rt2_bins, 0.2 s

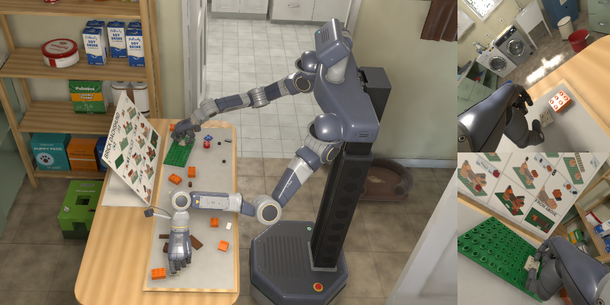R 605 -154 876, 1 1 -100, 99 -17 1, 8, tips 18 31 105, 18 63 107, 7 45 62, -10 43 56, -22 42 51. L 574 520 919, 1 -1 -100, 3 -100 1, 19, tips 17 -23 106, 17 -70 108, 6 -43 74, -10 -40 66, -22 -39 60. Base. Camera 439 1408 2253, -2 -74 -67, -100 -1 4

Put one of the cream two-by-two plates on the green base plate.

0 128 128 134 128 128 128 239 128 128 128 127 131 129 128 128 128 128 128 128 128 128 128 128 127 123 128 128 128 205 128 128 128 128 128 128 128 128 128 128 128 128 128 128 128 128 128 128
